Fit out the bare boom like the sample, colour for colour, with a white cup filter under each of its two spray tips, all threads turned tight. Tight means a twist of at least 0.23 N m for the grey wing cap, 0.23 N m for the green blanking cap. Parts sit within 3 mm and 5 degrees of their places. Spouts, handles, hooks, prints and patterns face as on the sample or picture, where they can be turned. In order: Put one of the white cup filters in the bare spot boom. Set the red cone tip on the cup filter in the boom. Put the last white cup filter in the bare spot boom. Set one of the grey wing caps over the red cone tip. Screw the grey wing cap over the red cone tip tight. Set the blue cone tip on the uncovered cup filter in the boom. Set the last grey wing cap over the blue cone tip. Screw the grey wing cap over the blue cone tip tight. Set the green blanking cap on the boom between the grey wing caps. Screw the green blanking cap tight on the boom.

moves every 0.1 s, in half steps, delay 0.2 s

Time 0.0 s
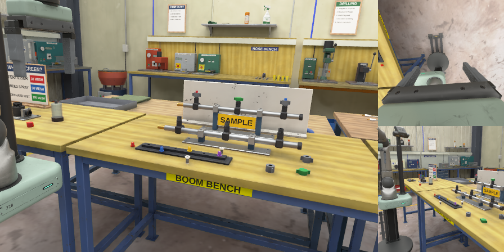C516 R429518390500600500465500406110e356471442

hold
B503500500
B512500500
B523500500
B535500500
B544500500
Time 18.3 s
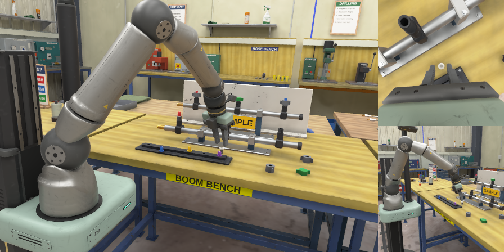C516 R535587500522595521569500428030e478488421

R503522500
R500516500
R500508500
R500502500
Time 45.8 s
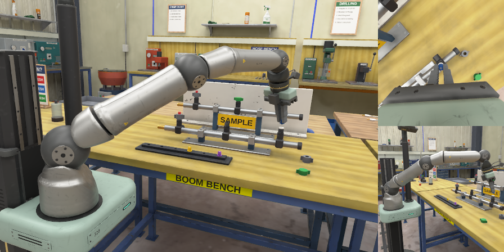C516 R591564504525595517557500418011e501518444

R500510503
R499518504
R499518501
R499512499
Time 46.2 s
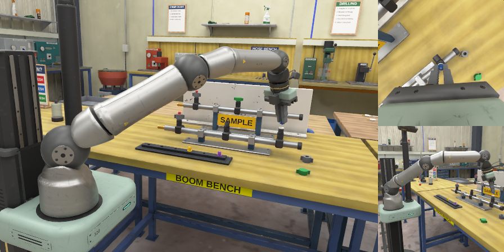C516 R591565504525595517557500418011e501518444

R500508500
hold
hold
hold
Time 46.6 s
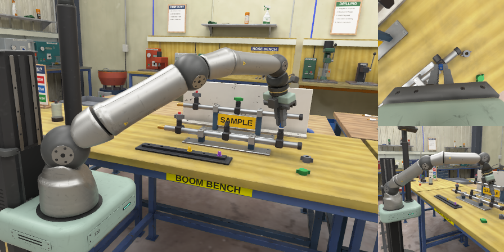C516 R591568505525595517557500418011e501517444

R500500500500500500515
hold
hold
hold
R500490500
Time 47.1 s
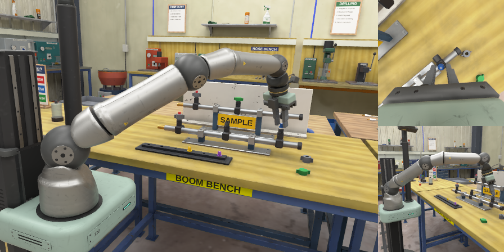C516 R591568505525595517557500418026e501518444

R500472500503498497500
R507462496505494494500
R521462484511490491500
R536482470515486487530e509492446
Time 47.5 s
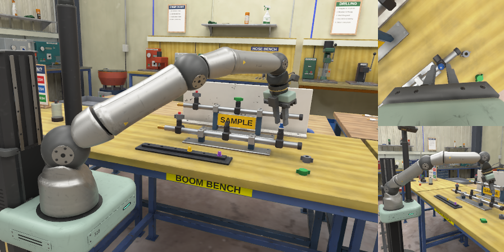C516 R591565505526595518558500418026e501517443

R548508457518484484500
R556530451519482482500
R556540451519482482500
R549550456519484479500
